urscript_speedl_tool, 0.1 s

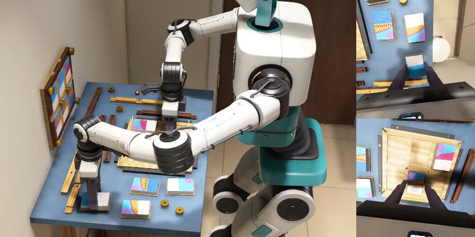R -5 1165 1431, 0 100 0, 10 0 99, 65. L -225 1172 1158, 0 100 0, -1 0 -100, 54. Base. Camera 1207, 1 60 80, 100 -1 0

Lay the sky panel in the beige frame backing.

speedl(in_tool([0.002, 0.014, -0.086, 0.01, 0.02, -0.25]), a=5) # right
rq_move(126) # right
speedl(in_tool([0.008, -0.033, -0.103, 0.00, 0.00, 0.00]), a=5) # left
rq_move(168) # left
set_base([0.000, 0.000, 0.00])
